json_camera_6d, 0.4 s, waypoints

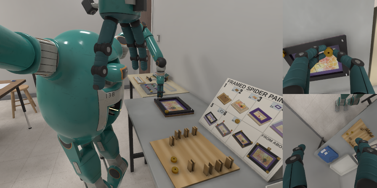R -35 -47 306, 0 93 37, 42 -34 84, 126, tips 0 -75 146, 12 74 147, -12 74 147. L 134 6 1138, 0 93 37, 5 -37 93, 16, tips 0 15 145, 12 -17 146, -12 -18 146. Base. Camera 1264, -1 -93 -37
{"right": {"position": [-0.035, -0.047, 0.306], "rotation": [-0.906, -0.154, 0.394, 0.423, -0.337, 0.841], "gripper": 0.126, "thumb": [0.000, -0.075, 0.146], "index": [0.012, 0.074, 0.147], "middle": [-0.012, 0.074, 0.147]}, "left": {"position": [0.134, 0.006, 1.138], "rotation": [-0.999, -0.016, 0.048, 0.051, -0.374, 0.926], "gripper": 0.016, "thumb": [0.000, 0.015, 0.145], "index": [0.012, -0.017, 0.146], "middle": [-0.012, -0.018, 0.146]}, "base": [0.000, 0.000, 0.000]}

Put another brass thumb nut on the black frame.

{"right": {"position": [-0.035, -0.045, 0.306], "rotation": [-0.906, -0.154, 0.394, 0.423, -0.336, 0.841], "gripper": 0.126, "thumb": [0.000, -0.075, 0.146], "index": [0.012, 0.074, 0.147], "middle": [-0.012, 0.074, 0.147]}, "left": {"position": [0.132, 0.000, 1.190], "rotation": [-0.977, 0.083, -0.195, -0.212, -0.367, 0.906], "gripper": 0.001, "thumb": [0.000, -0.001, 0.138], "index": [0.012, -0.005, 0.142], "middle": [-0.012, -0.004, 0.142]}, "base": [0.000, 0.000, 0.000]}
